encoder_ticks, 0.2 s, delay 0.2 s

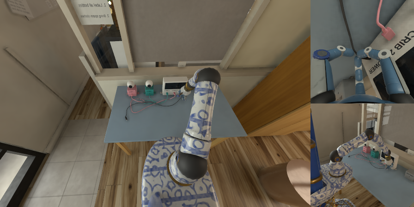R joints 21 55 2 86 20 19 -40, 655 -173 38, 39 1 -92, 92 3 39, 19, tips 0 -29 133, 8 -9 132, -8 -8 133. Torso joints 491. Base. Camera 13 144 786, 60 -5 -80, -9 -100 0
2288,2669,2075,3028,2278,2265,1594,19,0,-29,133,8,-9,132,-8,-8,133,491,0,0,2048

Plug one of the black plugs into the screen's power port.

2293,2657,2082,3053,2282,2246,1592,1,0,-29,133,-4,-3,128,4,-3,129,491,0,0,2048
